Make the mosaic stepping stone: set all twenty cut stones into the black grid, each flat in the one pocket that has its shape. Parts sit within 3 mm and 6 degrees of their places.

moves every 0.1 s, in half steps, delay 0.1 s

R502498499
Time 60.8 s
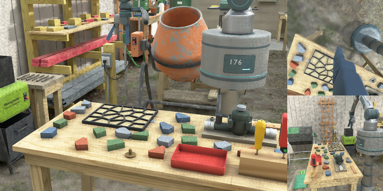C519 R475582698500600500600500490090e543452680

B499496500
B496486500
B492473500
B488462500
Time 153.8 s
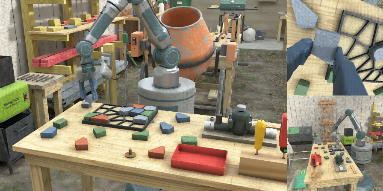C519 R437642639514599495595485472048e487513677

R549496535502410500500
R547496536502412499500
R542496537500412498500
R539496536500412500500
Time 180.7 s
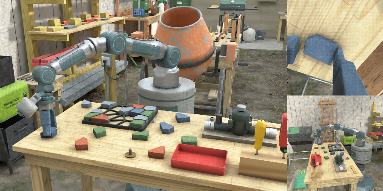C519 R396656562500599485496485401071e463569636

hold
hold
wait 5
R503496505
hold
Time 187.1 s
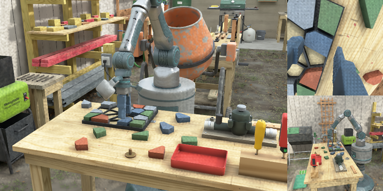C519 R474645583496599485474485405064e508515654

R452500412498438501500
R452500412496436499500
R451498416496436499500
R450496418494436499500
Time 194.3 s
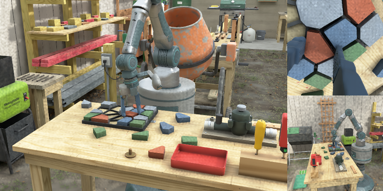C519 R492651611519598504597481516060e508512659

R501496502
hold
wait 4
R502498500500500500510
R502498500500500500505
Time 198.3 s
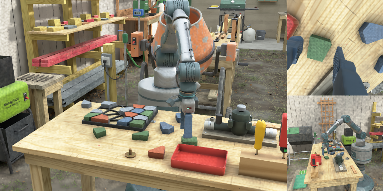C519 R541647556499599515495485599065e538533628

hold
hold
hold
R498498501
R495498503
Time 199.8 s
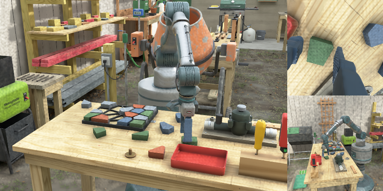C519 R541652555499599514496486599065e538535626

R500510500
R498504500
R498502500
hold
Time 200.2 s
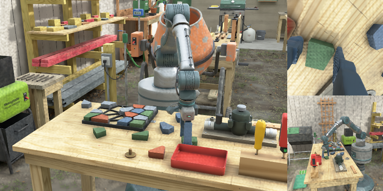C519 R541655555499599514496486599065e538537624

hold
R500498502500500500479
hold
hold
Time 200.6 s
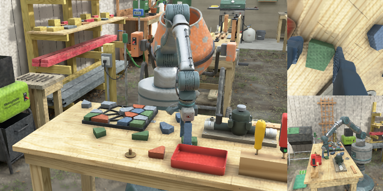C519 R541655555499599514496486599065e538537624

hold
hold
hold
R500478502
R499460504
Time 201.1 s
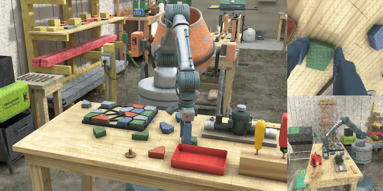C519 R541655555499599514496485599055e538537624

R490446514498506500500
R476444531500516498500
R452450554500530498500
R433462572500542500500
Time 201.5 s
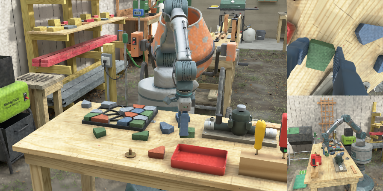C519 R538645559501599514503486599055e536531629

R424478582500548500500
R426490585500550500500
R426498583500550500500
R425498580502550500500
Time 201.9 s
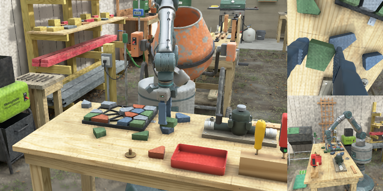C519 R522642576506599513538486591055e528520641

R425496580502550500500
R425496578500550500500
R426496577500550502500
R426498575501550502500
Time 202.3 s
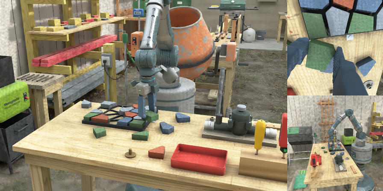C519 R506642593510599510569486571055e520513652

R424498574502548500500
R425498572500548500500
R423496572500550502500
R423496570501550502500
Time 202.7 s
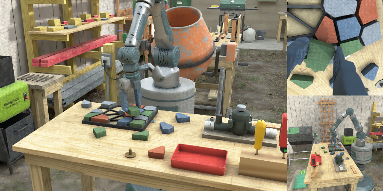C519 R492642606513599506588485546055e512509662

R421496569501550502500
R420498567501548502500
R420498567500548502500
R418496564500550502500
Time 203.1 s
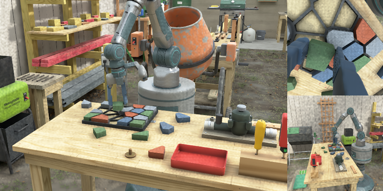C519 R473642623515599501599485506055e506508670

R421500563502548500500
R427508556502542500500
R447512541501530502500
R468510523501518504500
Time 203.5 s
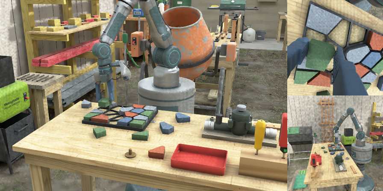C519 R457643635515599496595484473055e498508676

R487516509
R498522501
R500522500500500500500
R502514500
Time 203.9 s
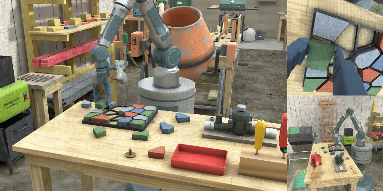C519 R454648637514599496594486468055e494510676

R501506502
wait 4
R502496500
R504496501
hold
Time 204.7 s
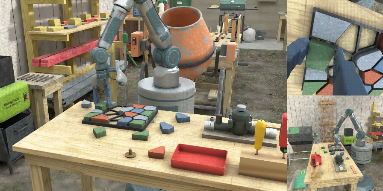C519 R454650637514599496594485468055e493511674

R504496501
hold
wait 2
R501498502
R500502502
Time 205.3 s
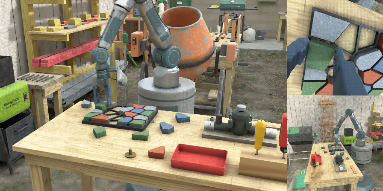C519 R454650637514599496594485468055e493511674

R500504502
R501504502
R501504502500500502500
R501506502
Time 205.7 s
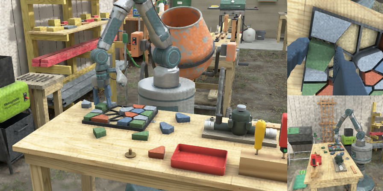C519 R454651637514599496593485468055e492511674

R501508502
R502506500
R502502500
hold
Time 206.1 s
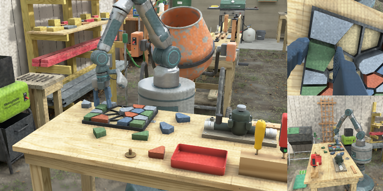C519 R454653637514599496594486468055e491512673

hold
hold
R501496502500500500510
R501498502500500500504
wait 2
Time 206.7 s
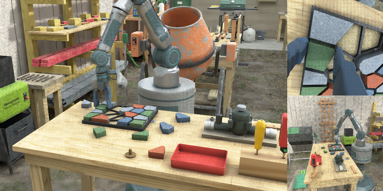C519 R454653637514599496594486468063e491513673

hold
hold
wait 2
R502480500
R501462504
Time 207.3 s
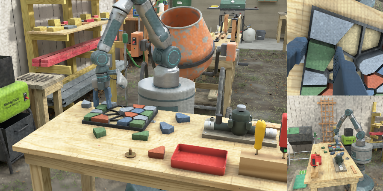C519 R454653637514599496594486468059e491513673

R490452514500496500500
R473454526499490498503
R445470548499480496500
R424492568499472494500
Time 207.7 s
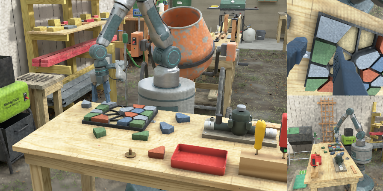C519 R451645640514599496595485471060e494509677

R415504576499470494500
R421504569499472496500
R444504552500478498500
R470504532500486498500
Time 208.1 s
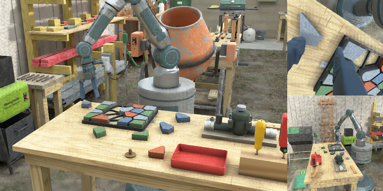C519 R436645652519598498597481489062e483513682

R488502514
hold
hold
hold
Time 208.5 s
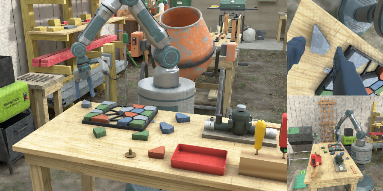C519 R430645658521598499598479497062e480515683

R502514500
R500530500
R500534500
R500528502
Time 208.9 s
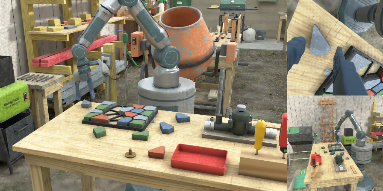C519 R430648658521598499598479497062e478517682

R501518502
R501510502
R501504502
R500502502
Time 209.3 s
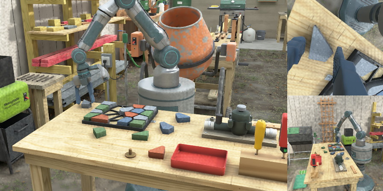C519 R430654658521598499598479497062e475519681

hold
hold
R502496500500500500479
hold
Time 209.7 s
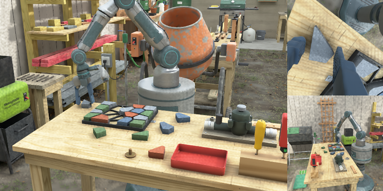C519 R429654658521598499598479497062e475519681

hold
hold
hold
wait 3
R503480503
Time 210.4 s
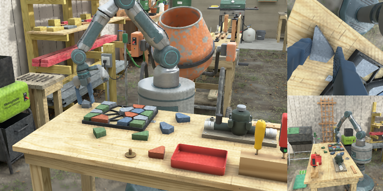C519 R429654658521598499598479497050e475519681

R504460499500502502500
R512446484500510502500
R526446463500522500500
R545454427500542500500
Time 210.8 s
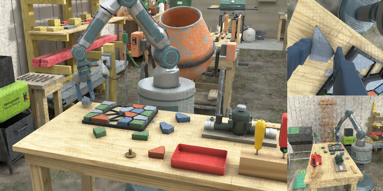C519 R430649657520598499598480496050e479516682

R563464396500558500500
R570478381498568500500
R571490379496570499500
R568496381496570499500
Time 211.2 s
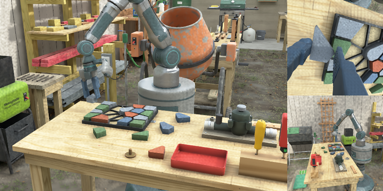C519 R442641637518598492588481457050e489512677

R568498383498572500500
R565498384498572500500
R563496386496570501500
R557500393496568501500
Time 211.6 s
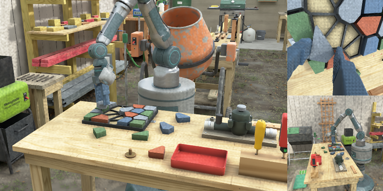C519 R454641615513598485560481422050e497511669

R552506406498562501500
R537510433498544500500
R524512461498526500500
R510516484
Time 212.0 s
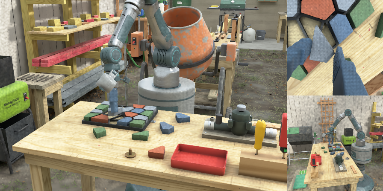C519 R466642592503598480516480403050e503513661

R503522497
R500522502
R501516502
hold
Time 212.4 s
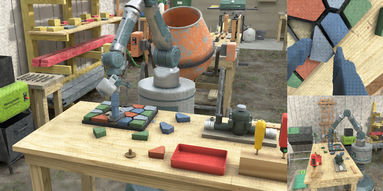C519 R467647589503598479512479403050e502515658

R501500502
hold
hold
hold
R501500502
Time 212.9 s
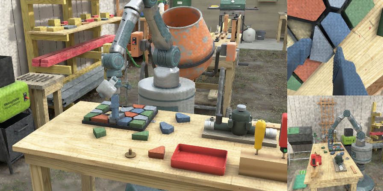C519 R467648590503598479512479403050e502515657

R501502502500502502500
R501504502
R501504502
R501506502
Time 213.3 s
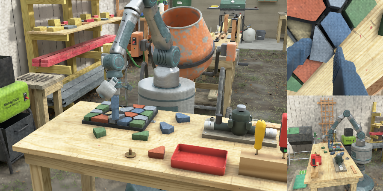C519 R467649590502598479511479403050e501515656

R501506502
R503506503
R503506503
R502504500
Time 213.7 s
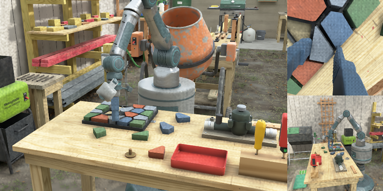C519 R467651590502598479511479403050e501516656

R501496502
hold
hold
hold
hold
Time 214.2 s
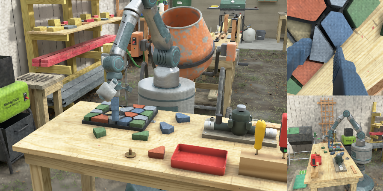C519 R467651590502598479511479403050e501516656

hold
R504498501500500500510
R504498501500500500505
hold
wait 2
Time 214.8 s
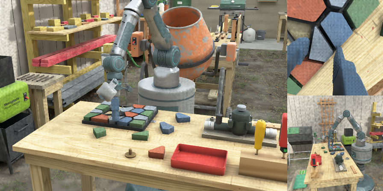C519 R467651590502598479511479403055e501516655

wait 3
R501484502
R504470499500498500500
R515460487500496500500
R532462471500492500503
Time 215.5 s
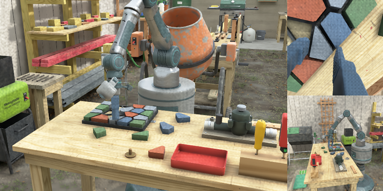C519 R467648590502598479511479403055e502515657

R560476441500484500500
R584490418500476500500
R597500404498472500500
R599500405498472500500
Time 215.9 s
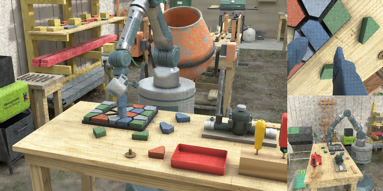C519 R478644578504598480522480405058e507515653

R594502410498474500500
R586502418499476498500
R562504441499484498500
R537504466497490497500
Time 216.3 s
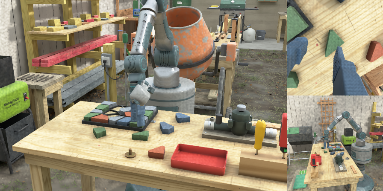C519 R496644561507598481538480410058e514521642

R515502487
R505498497498498500500
hold
hold
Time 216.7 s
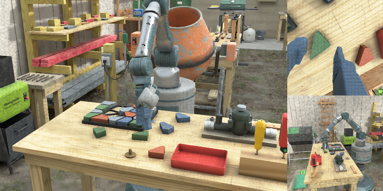C519 R503646554509598481544479413058e516523639

hold
hold
R500498502
hold
R500498502
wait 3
R499514504
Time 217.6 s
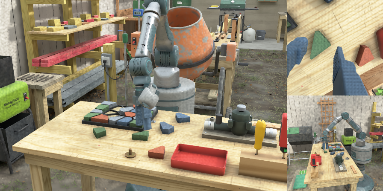C519 R502646554509598481544478413058e516523639

R499528504
R499534504500502500500
R501528502
R501518502
